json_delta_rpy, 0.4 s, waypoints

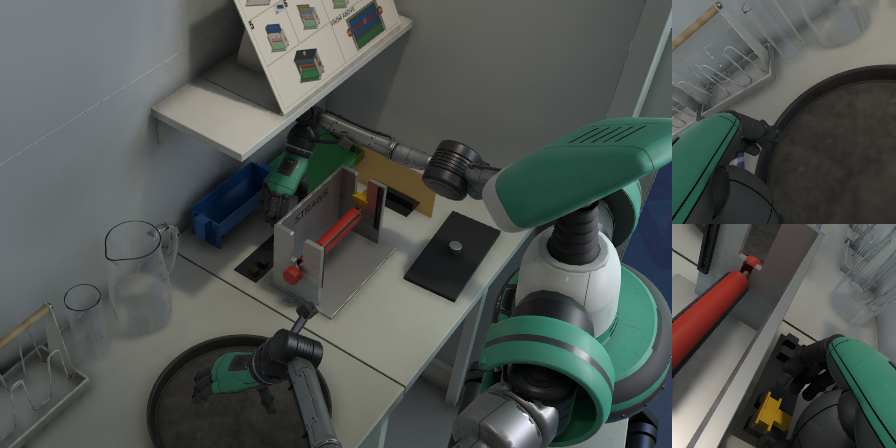R 598 -292 65, -12 7 -99, 25 97 3, 49, tips 15 15 124, 21 78 125, 4 79 125, -12 79 122, -28 81 109. L 502 206 119, 0 0 -100, -100 0 0, 96, tips 15 12 123, 21 -106 124, 4 -106 125, -13 -107 122, -28 -104 102. Base. Camera 130 990 1360, 20 -69 -69, -94 -33 6

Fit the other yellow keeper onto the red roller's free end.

{"right": {"position": {"x": 1.1, "y": 7.1, "z": -7.1}, "rotation": {"roll": 0.4, "pitch": -0.2, "yaw": -0.8}, "thumb": {"thumb_x": 0.0, "thumb_y": -0.2, "thumb_z": 0.0}, "index": {"index_x": 0.0, "index_y": 0.1, "index_z": 0.0}, "middle": {"middle_x": 0.0, "middle_y": -0.2, "middle_z": -0.7}, "ring": {"ring_x": 0.0, "ring_y": 0.2, "ring_z": 0.0}, "little": {"little_x": 0.0, "little_y": 0.1, "little_z": 0.0}}, "left": {"position": {"x": -0.3, "y": -0.3, "z": 0.2}}}
